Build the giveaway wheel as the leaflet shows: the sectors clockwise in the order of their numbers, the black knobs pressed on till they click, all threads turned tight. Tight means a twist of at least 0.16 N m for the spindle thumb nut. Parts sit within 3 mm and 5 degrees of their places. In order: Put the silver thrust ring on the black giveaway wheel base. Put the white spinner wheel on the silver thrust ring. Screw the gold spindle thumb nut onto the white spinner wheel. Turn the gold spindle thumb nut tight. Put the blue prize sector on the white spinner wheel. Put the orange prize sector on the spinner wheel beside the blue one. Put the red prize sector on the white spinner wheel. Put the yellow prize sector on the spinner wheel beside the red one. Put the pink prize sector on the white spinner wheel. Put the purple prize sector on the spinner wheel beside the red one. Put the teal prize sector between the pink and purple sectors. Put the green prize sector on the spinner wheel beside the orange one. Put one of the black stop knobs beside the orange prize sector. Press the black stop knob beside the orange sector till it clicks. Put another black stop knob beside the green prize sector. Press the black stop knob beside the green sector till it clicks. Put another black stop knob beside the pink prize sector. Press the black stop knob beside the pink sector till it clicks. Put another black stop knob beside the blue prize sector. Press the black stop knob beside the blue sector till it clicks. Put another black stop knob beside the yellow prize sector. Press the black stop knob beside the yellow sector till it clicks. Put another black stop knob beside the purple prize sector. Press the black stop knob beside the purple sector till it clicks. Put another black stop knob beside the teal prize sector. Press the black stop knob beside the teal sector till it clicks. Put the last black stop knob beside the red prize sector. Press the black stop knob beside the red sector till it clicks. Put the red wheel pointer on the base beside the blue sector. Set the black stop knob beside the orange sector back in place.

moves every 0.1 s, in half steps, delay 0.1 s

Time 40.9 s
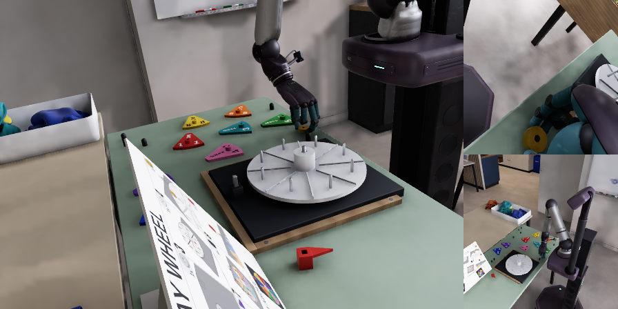C527 R538606497500600500564500423027t515523624i524565626m507565625r490540566l478539560e531468512

Rt502523493i499491497m499491496r500500497
Rt501520494m499490496r500500497l501500497
Ri498489497m500489496r500500497l501500497
Rt501519495r500500497
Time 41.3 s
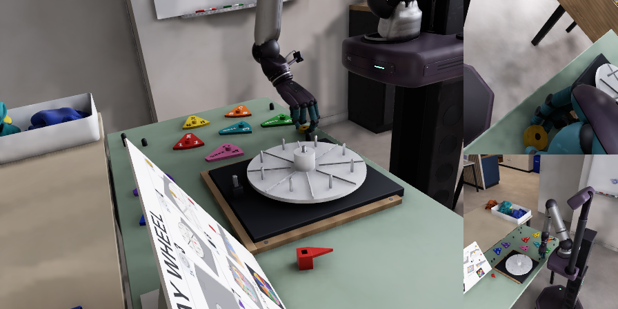C527 R538607497500600500564500423023t515527624i524565625m506565625r490540562l479539556e531469512

Rr500500497l500500498
hold
Rt502521494r500501497l500500498
hold
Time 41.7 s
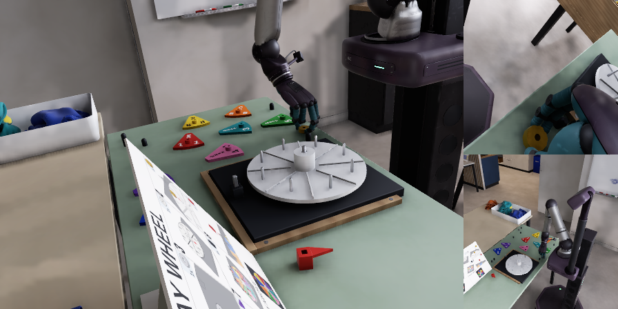C527 R538607497500600500564500423023t515526624i523565625m506564625r490540559l479539553e531469512

hold
R502470499r499501499l500501499e526474510
R504438495e553450517
R500410479500494500500e580430519
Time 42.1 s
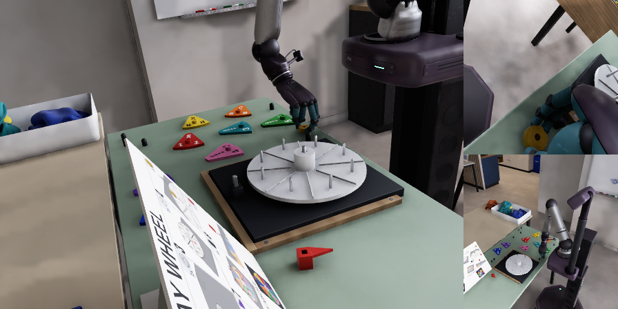C527 R538603496500600500564500423023t515526624i523565625m506564625r490541557l479540552e534465513

R496400457500488500500t501520494r500501499l500501499e585430499
R488410424500480500500e566444471
R484428396500472500500e542462447
R481446376500468500500
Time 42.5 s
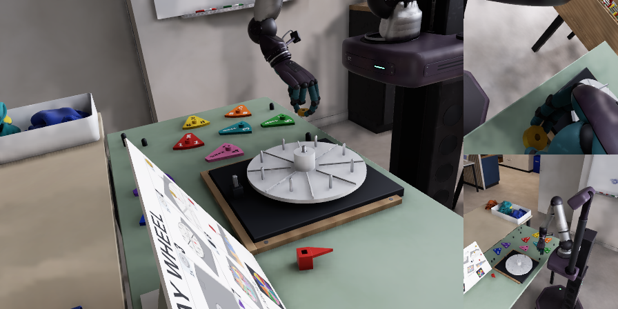C527 R536588487500600500571500430023t515526624i523565625m506564625r490542556l478541551e546455511

R479458367500466500500
R478464365500464500500
R478470365500464500500
R479474363500464500500
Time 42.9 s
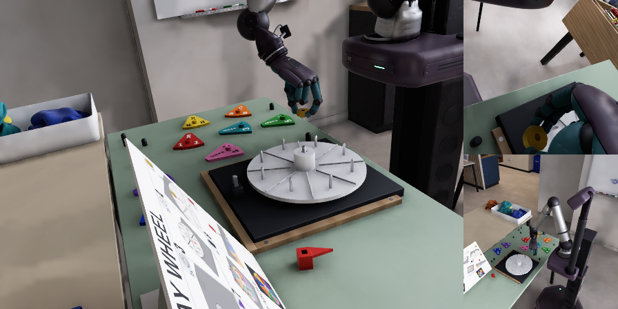C527 R533582465500600501584500445023t515526624i523565625m506564625r490542556l478541551e545455500

R479476363500464500500
R479480361498464499500
R480488365498464499500e468538422
R483502383498468499500
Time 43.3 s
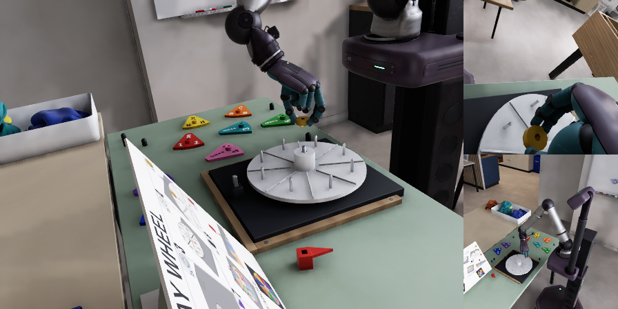C527 R529579442500600501593500463023t515526624i523565625m506564625r490542556l478541551e541460489

R487516407500476500500
R492518441499484502500
hold
hold
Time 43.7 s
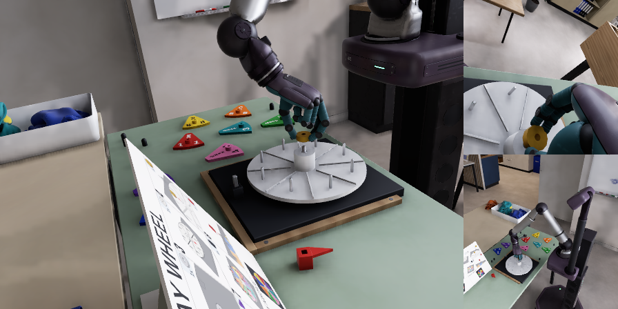C527 R527582430500600501597500474023t515526624i523565625m506564625r490542556l478541551e537466480

hold
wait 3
R501498504
hold
hold
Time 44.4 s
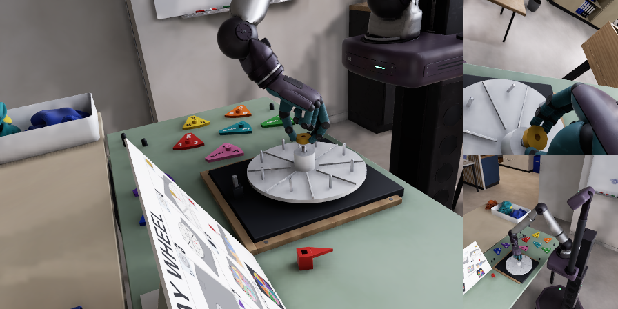C527 R527582430500600500597500474023t515526624i523565625m506564625r490542556l478541551e537466480

Rm500491497r500501499l500501500
hold
hold
hold
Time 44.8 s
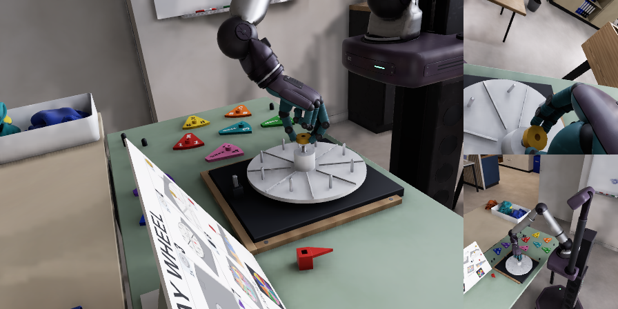C527 R527582430500600500597500474023t515526624i523565625m507564625r490543556l478542551e537466480

hold
R502502501
R502508501
R501512502
R501514502
R501512502
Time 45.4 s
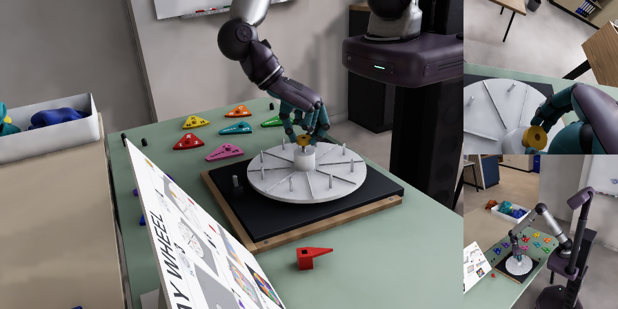C527 R527583430500600500597500474023t515526624i523565625m507564625r490543556l478542551e536467480

R501510502
R499508502
R499508502
R501506502
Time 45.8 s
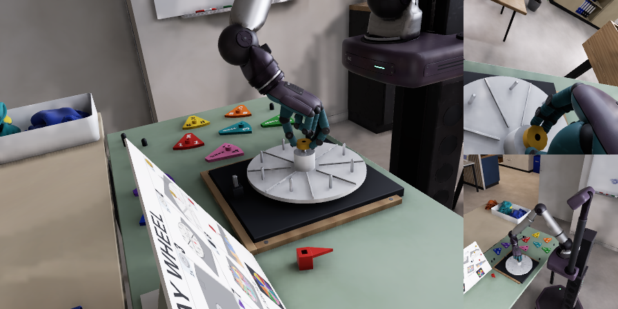C527 R527585430500600500597500474023t515526624i523565625m507564625r490543556l478542551e535468479

R501504502
hold
R501498502
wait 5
R501500502500546500500
R501500502498592499500
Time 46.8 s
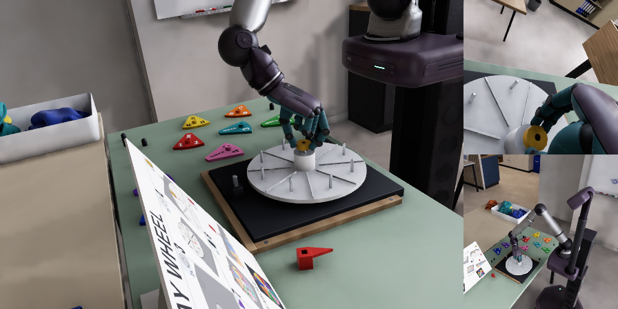C527 R527585430500600500597500474023t515526624i523565625m507564625r490543556l478542551e535468480

R501498502498630499500
R501498502498644499500e536452564
R500498500498648499500
R499498502500646500500
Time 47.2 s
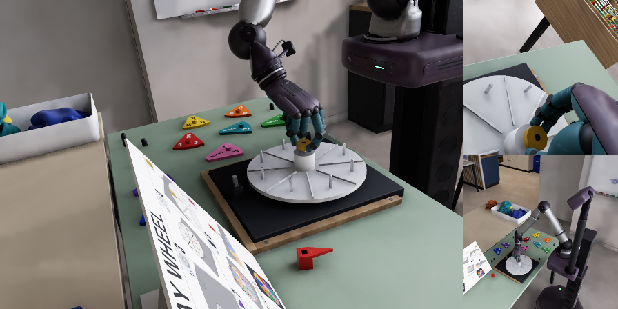C527 R527585430500600500559500419023t514526624i523564625m507564625r490543556l478542551e540461490

R501500504500620500500
R501500504502590501500
R503504505502564499500
R505502505502552499500e421594652
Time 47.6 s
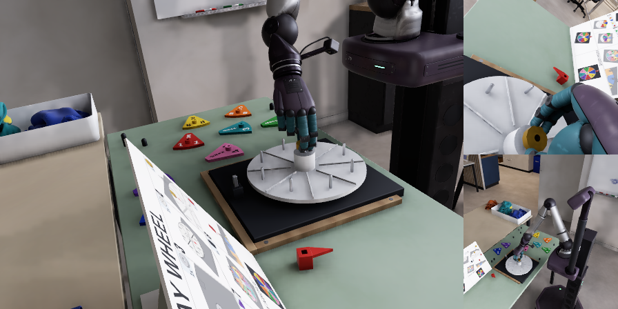C527 R527586429500600500498500400023t514525624i523564625m507563625r490543556l478542551e539460503

R504500507501548498500
R502498507500550500500t505522494i499491497m499491497
R499498504499570502500
R499498502499594502500t507519495m499488496
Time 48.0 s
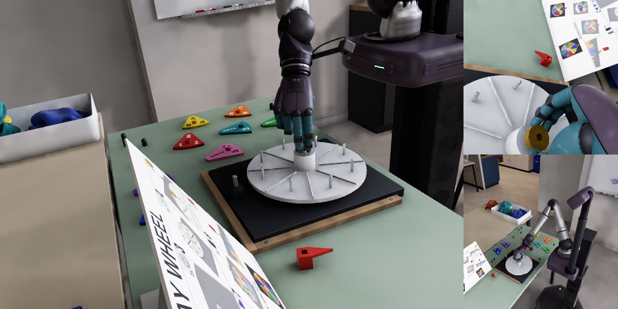C527 R527586430501600501470501405023t513528624i524565625m506566626r490543556l478542551e526478525

R500498500498618501500e439588472
R502500501498634501500
R502500501499644504500t502518494i498487496m500489496
R502500501501648502500
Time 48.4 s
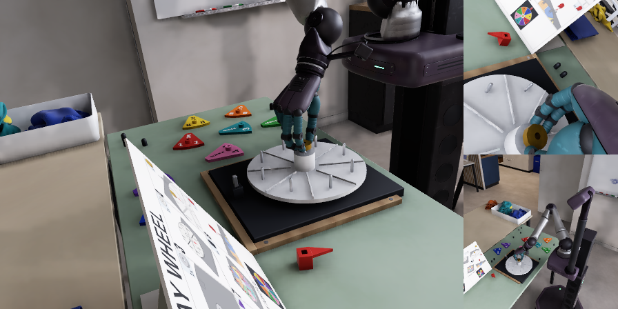C527 R527586430502600500419501441023t517528624i524566625m506564625r490543556l478542551e518489516

R502498499501650502500
R502498501501650502500e486536352
R504500501501650502500
R504500501504648501500e507518388
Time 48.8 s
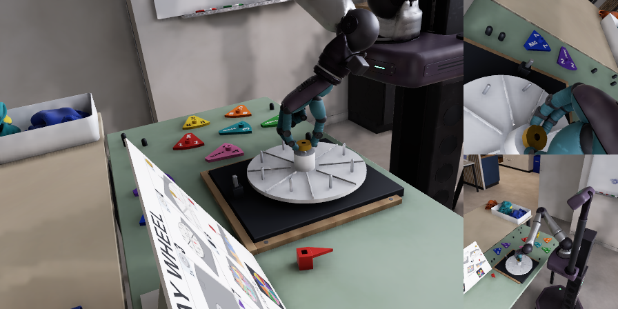C527 R527586430501600499402501521023t516526624i524565625m506563625r490543556l478542551e515494493

R504500501504650501500e522490402
R502498501502650501500t501521494i498490497m500492497e529476421
R502498501502650501500e522484444
R502498501500648500500
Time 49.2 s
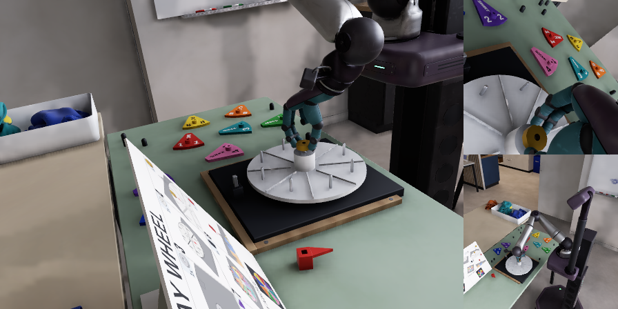C527 R527586430500600500450500586023t516526624i524564625m506563625r490543556l478542551e518492479

R502500501500648500500
R501500502500648500500
R501500502500650500500
R501500502501650498500e473530567
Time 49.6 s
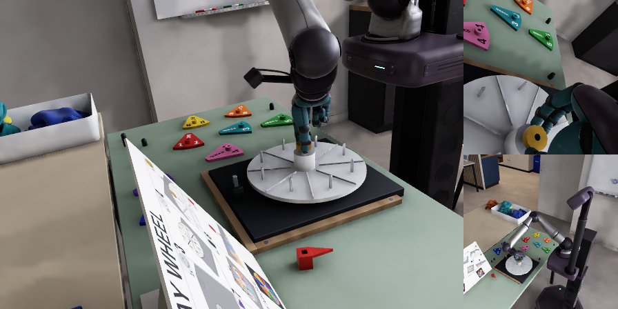C527 R527586430499600500530500595023t515526624i523564625m506564625r490543556l478542551e517494481

R501500502499650498500
R499500502498648499500
R501500502498648499500e480528628
R501500502500650500500e485538648
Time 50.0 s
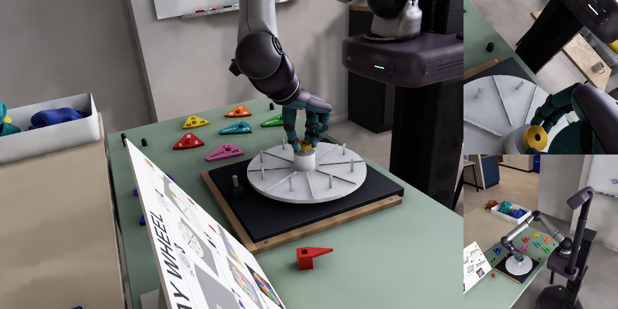C527 R527586430499600500591500542023t514526624i523564625m506564625r490543556l478542551e513497496

R499500504498650499500e493544662
R499500504498650499500e510532661
R501498504498650499500e528500643
R501498502496650501500
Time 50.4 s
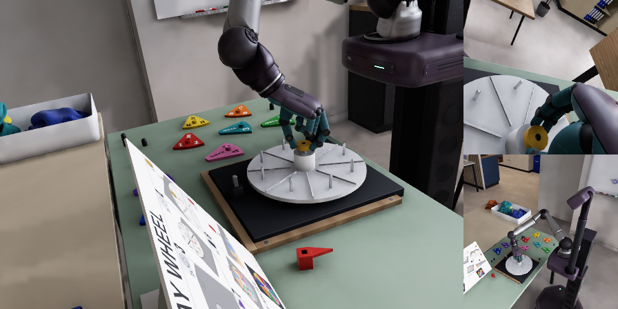C527 R527586430500600502592501461023t513527624i523565625m506565626r490543556l478542551e513502520

R501498502498648501500
R501500502498646501500
R503500503498636501500
R503500503498622501500
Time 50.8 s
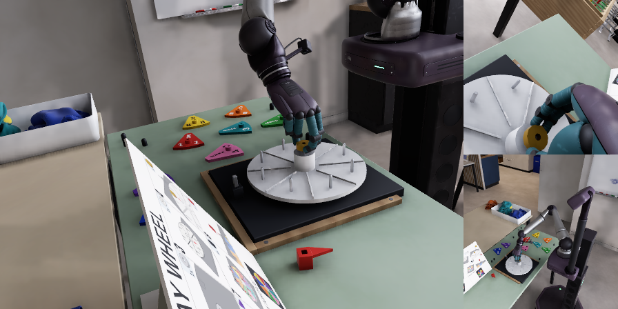C527 R527586430501600502534502406023t514527624i523565625m506565626r490543556l478542551e524482525

R505500504498608501500t505520494i499489497m500490496
R503498503497590503500
R501498504497558503500
R501498504499530504500
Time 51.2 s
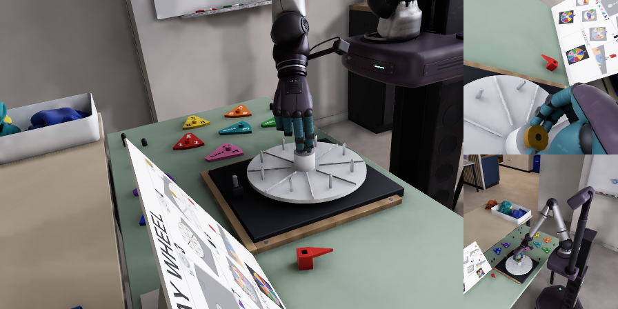C527 R527586430502600500475501403023t514527624i524564625m506564625r490543556l478542551e540459503

hold
R503498503
hold
Rt503517495i498491497m499492497
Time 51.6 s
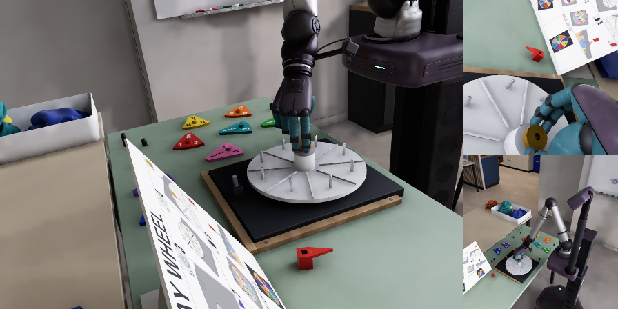C527 R527586430501600500467500406023t515527624i524565625m507564625r490543556l478542551e542458500

Rt501507499i499496499m500496499
Rt500499500i500501500m500501500
Rt500497500i500503500m500503500
Rt500496500i500504500m500504500
Rt500491500i500509500m500510500r500499504l501498502
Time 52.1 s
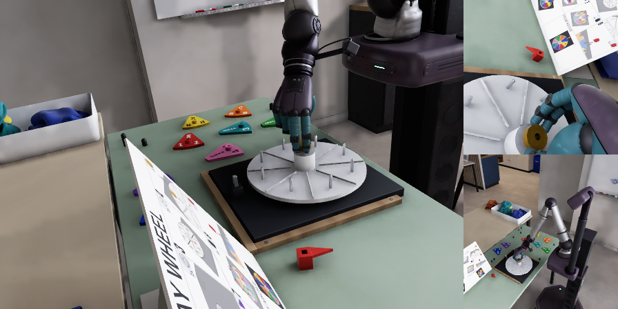C527 R527586430500600500468500405028t515524624i524568625m506567626r490543556l478542551e542458500

Rt500494500m500510499r500499503l500499503
Rt500497500m500506499r500498507l501498506
Ri499501500m500501500r500499504l500500504
Rl500500502
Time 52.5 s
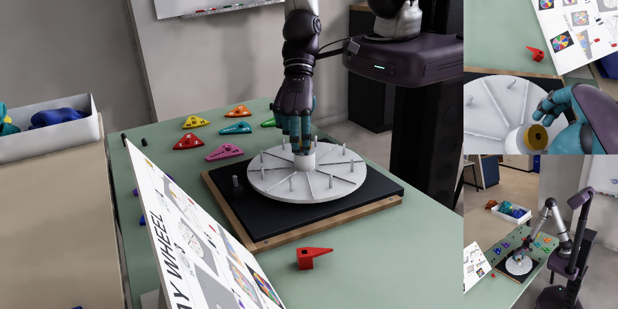C527 R527586430500600500468500405043t515518624i524576625m506577625r490541561l478540556e542458500

Rr500500502l500500502
Rm500499500
R502500501500498500500r500500502
R504500501500474500500r500500502l501500501
R504502501500444500500
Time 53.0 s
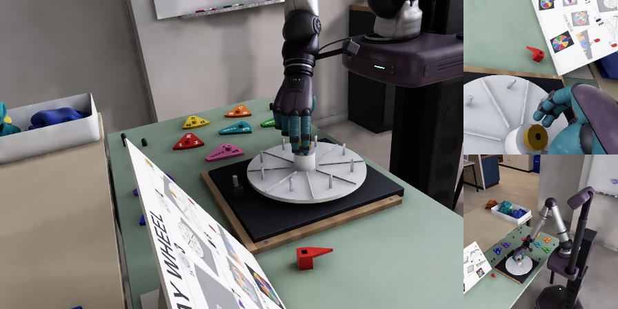C527 R527586430500600500470500404042t515518624i523575625m506575625r490541565l478540558e541458501

R501500502500418500500
R495496503498402501500l500499501
R493492504498394501500
R493492504498384501500
